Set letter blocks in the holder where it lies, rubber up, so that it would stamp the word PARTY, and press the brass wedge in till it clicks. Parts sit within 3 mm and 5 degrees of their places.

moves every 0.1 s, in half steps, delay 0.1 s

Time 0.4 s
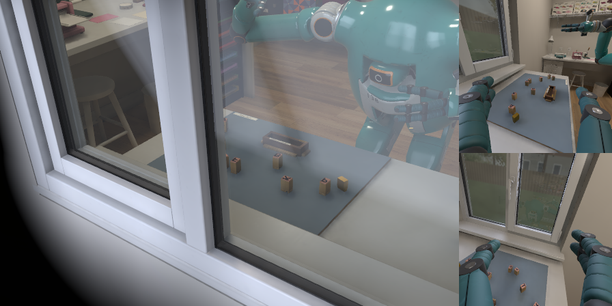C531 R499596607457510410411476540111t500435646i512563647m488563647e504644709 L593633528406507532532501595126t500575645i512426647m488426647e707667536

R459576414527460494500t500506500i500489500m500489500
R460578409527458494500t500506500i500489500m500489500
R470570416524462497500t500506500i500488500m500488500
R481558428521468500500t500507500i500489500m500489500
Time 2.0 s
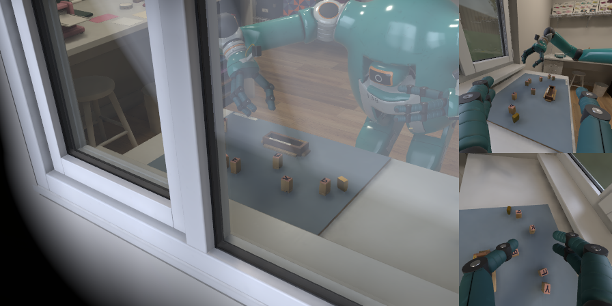C531 R515643545536570439429479433057t500462646i512536647m488536647e493636652 L593633528406507532532502595126t500575645i512426647m488426647e707667536

R595540424520460520500
R595542424517466517500
R595546424511474515500
R590556430506484511500
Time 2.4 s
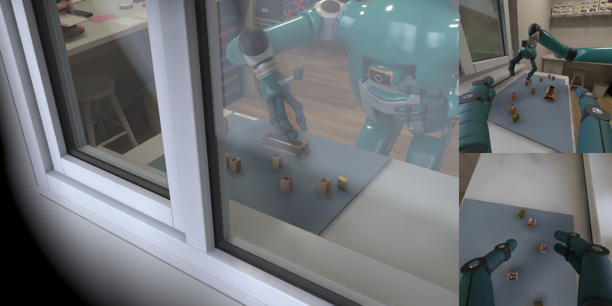C531 R535652529540583461453482414059t500461646i512538647m488538647e504634624 L593633528406507532532501595126t500575645i512426647m488426647e707667536

R579568439e550516443
R552564458
R521552482
R503532497
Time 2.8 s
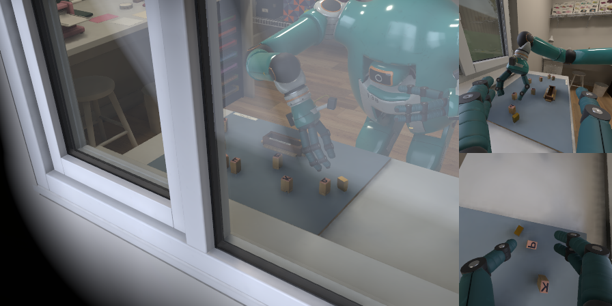C531 R550666518539585465458482411060t500461646i512538647m488538647e515636610 L594633528406507532532502595126t500575645i512426647m488426647e707667536

hold
hold
R500500500
Rt500502500i500498500m500498500
R500508500t500510500i500490500m500490500
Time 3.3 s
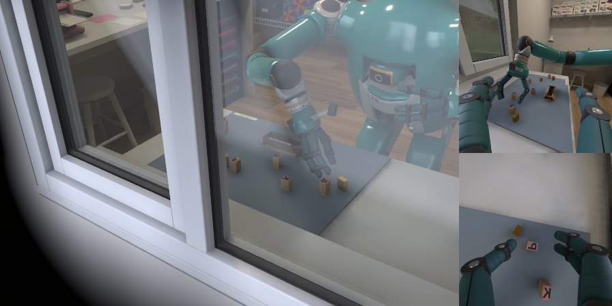C531 R549668518539585464458482411060t500461646i512538647m488538647e515639611 L593633528406507532532501595126t500575645i512426647m488426647e707667536

R502518501t500512500i500488500m500488500
R502534501t500512500i500488500m500488500
R500546500500498500500t500512500i500488500m500488500
R500546500t500505499i500496499m500496499
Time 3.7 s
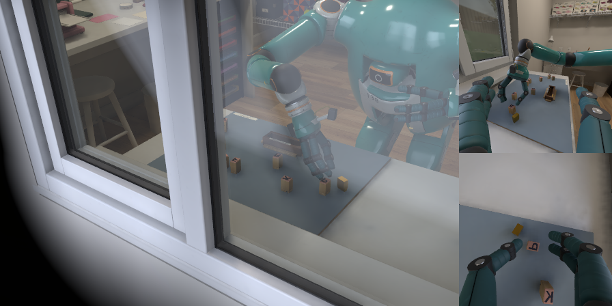C531 R550672519539585464458482411038t500472646i512527647m488527647e515641611 L593633528406507532532501595126t500575645i512426647m488426647e707667536

R500536500t500501500i500499500m500499500
R500520500t500503499i500498499m500498499
R500508500t500515495i500488497m500488497
Rt500504500i500496500m500496500
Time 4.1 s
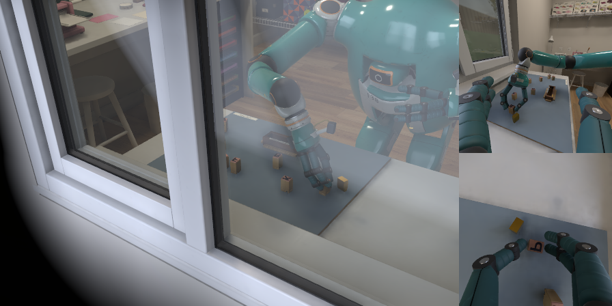C531 R550680519539585465458482411027t500478645i512522646m488522646e515645612 L593633528406507532532501595126t500575645i512426647m488426647e707667536

hold
Rt500509496i500495498m500490496
Rt500521490i500486494m500482493
Rt500519491i500488495m500484494
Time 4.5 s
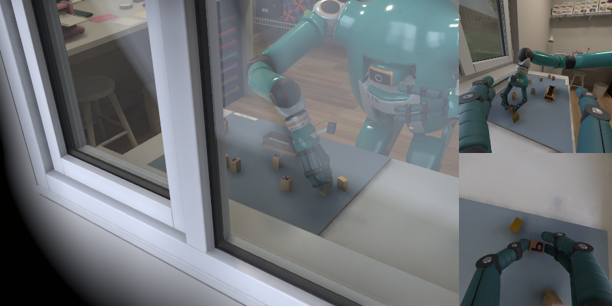C531 R550680519539585464458482411017t500483645i512516646m488519646e515645612 L593633528406507532532501595126t500575645i512426647m488426647e707667536

Rt500515494m500483494
Rt500512496i500499501m500484495
Rt500510496i500501501m500485495
R500492500t500508497i500502501m500486496
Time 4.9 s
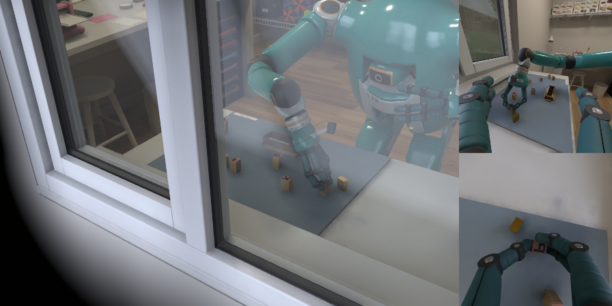C531 R550680518539585464458482411010t500487643i512508642m488520646e515645612 L593633528406507532532501595126t500575645i512426647m488426647e707667536

R500482500t500505498i500503501m500488496
R500470500t500502499i500504501m500490497
R500462500t500501500i500504502m500492498
R500462500t500501500
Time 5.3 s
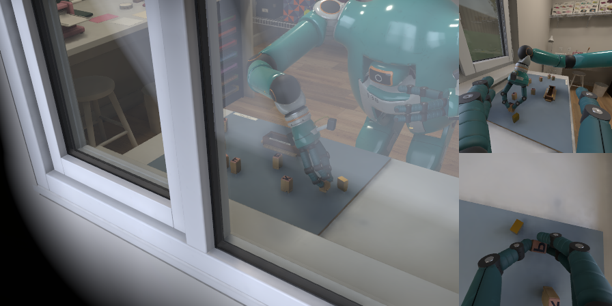C531 R550676519539585464458482411013t500486644i512511644m488520647e515643612 L593633528406507532532501595126t500575645i512426647m488426647e707667536

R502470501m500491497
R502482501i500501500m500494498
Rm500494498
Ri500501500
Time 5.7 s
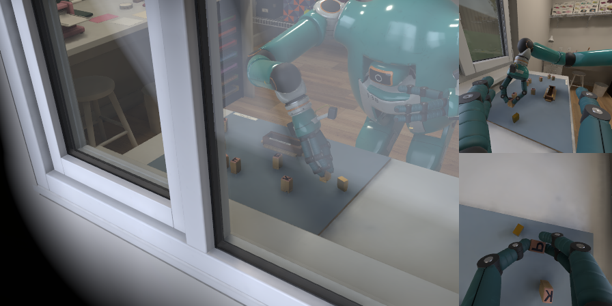C531 R550670519539585464458482411016t500484645i512513645m488519646e515640611 L593633528406507532532501595126t500575645i512426647m488426647e707667536

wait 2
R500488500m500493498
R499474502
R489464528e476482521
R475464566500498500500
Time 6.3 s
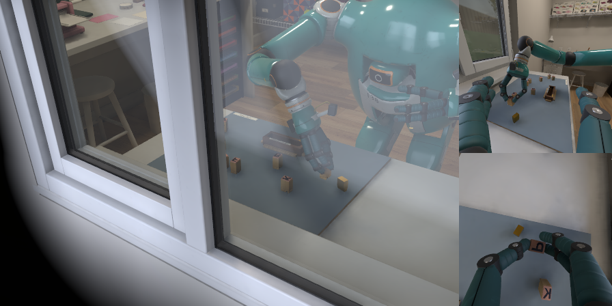C531 R550668519539585464458482411016t500483645i512514645m488519646e515639611 L593633528406507532532501595126t500575645i512426647m488426647e707667536

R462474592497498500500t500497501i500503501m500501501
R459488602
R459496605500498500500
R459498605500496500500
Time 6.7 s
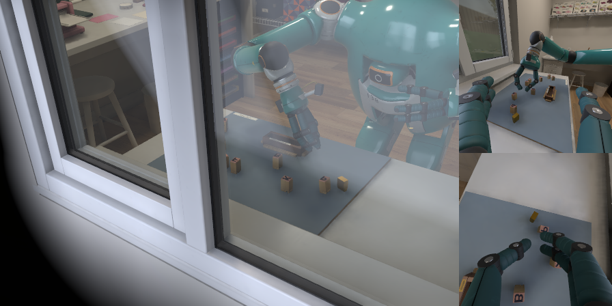C531 R543662536539584463459480411015t500484645i512516646m488515646e503639626 L593633528406507532532501595126t500575645i512426647m488426647e707667536

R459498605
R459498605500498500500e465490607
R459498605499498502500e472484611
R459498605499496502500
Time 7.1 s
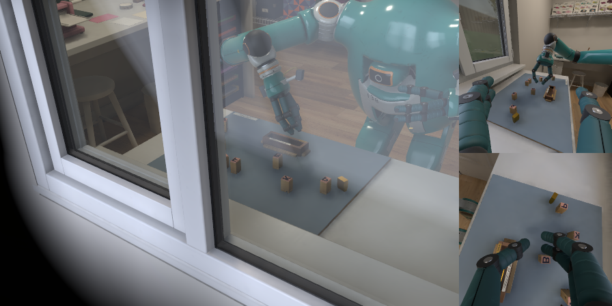C531 R534661559539584463460479411017t500482645i512517646m488516646e494639648 L593633528406507532532501595126t500575645i512426647m488426647e707667536

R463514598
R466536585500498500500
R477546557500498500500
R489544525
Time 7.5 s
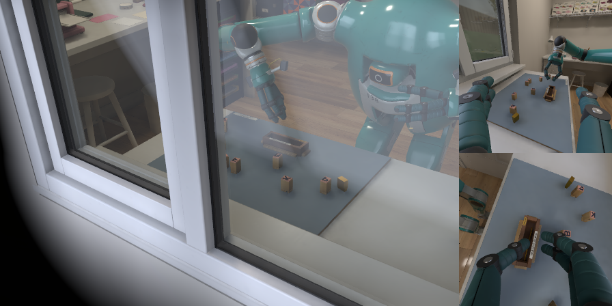C531 R526665579539584463462478410017t500482645i512517646m488516646e492637672 L593633528406507532532502595126t500575645i512426647m488426647e707667536

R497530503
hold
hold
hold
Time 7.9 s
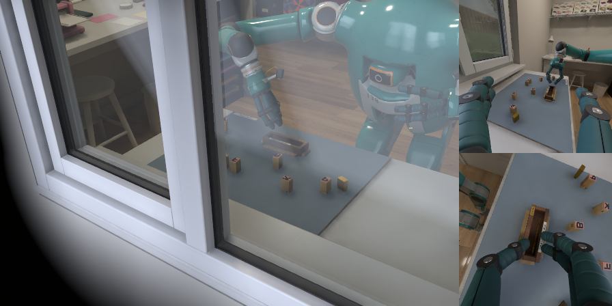C531 R525671582539584463463478410017t500482645i512517646m488516646e493638676 L593633528406507532532501595126t500575645i512426647m488426647e707667536

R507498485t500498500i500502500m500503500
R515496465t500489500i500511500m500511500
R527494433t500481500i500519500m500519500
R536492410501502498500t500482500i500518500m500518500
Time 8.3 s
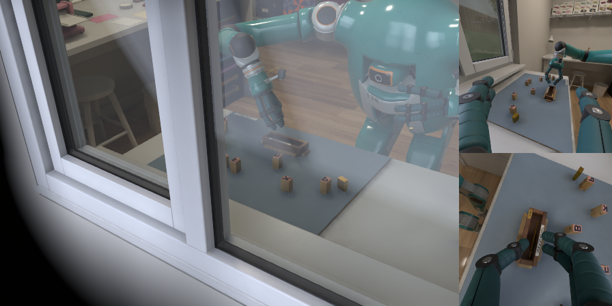C531 R526670579539584463463478410023t500479645i512520646m488520646e493640672 L593633528406507532532502595126t500575645i512426647m488426647e707667536

R544490395
R544490392503502500500i500506500m500506500
R544490395503502500500
R544490395
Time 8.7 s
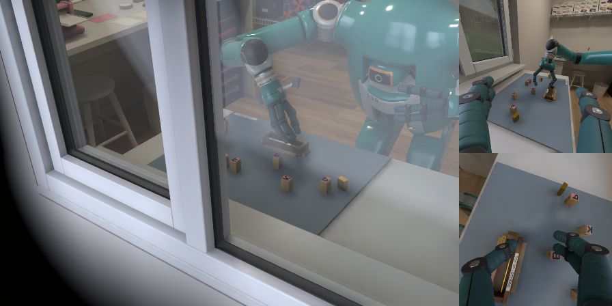C531 R535669558540584464462480410058t500462645i512537646m488537646e495643648 L593633528406507532532501595126t500575645i512426647m488426647e707667536

R543492396500504500500
R542492394501504498500
R542492394
R541496401500502500500
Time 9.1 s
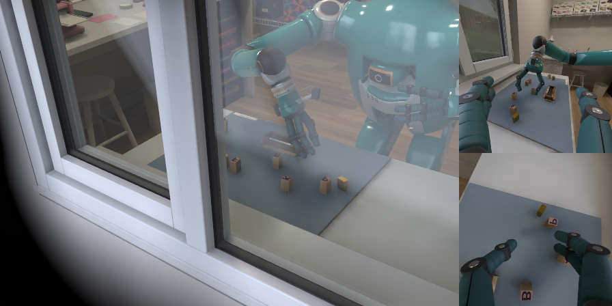C531 R544666535540585465460482410059t500461645i512538646m488538647e505642625 L593633528406507532532502595126t500575645i512426647m488426647e707667536

R527510433
R513520466
R501516490e503500497
hold
